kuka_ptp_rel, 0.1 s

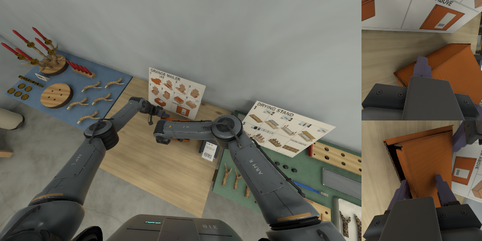R joints 68 -12 -117 69 -60 -37 87, 444 92 116, 42 -3 -91, 91 -8 42, 58. L joints 55 16 -87 31 -45 27 75, 577 124 69, 8 -63 -77, -48 -71 52, 0. Torso joints 593. Base. Camera 216 3 920, 36 2 -93, 6 -100 0

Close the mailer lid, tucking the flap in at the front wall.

R: PTP_REL {A1 -0.12, A2 0.38, A3 1.41, A4 -1.79, A5 -0.40, A6 4.14, A7 -2.39}
R: GRIP(56.2)
L: PTP_REL {A1 -0.02, A2 0.03, A3 0.03, A4 0.06, A5 0.00, A6 -0.05, A7 0.00}
L: GRIP(0.2)
